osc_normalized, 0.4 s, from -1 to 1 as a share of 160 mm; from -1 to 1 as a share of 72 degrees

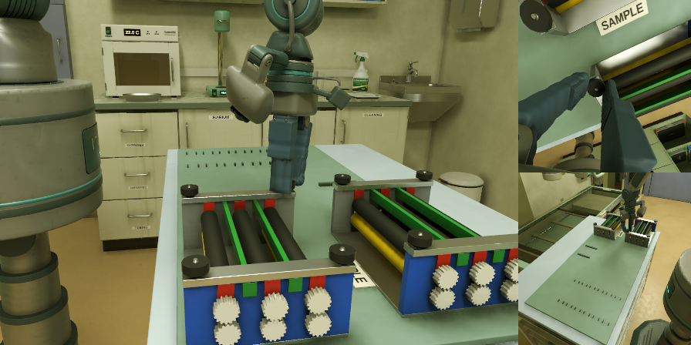R 472 -362 112, -7 -8 -99, -69 -72 10, 24. Base. Camera 296 -905 296, 24 93 -28, 97 -25 1

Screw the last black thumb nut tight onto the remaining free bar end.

[-0.016, 0.023, 0.000, 0.002, -0.001, -0.307, 1.00, 0.000, 0.000, 0.000]
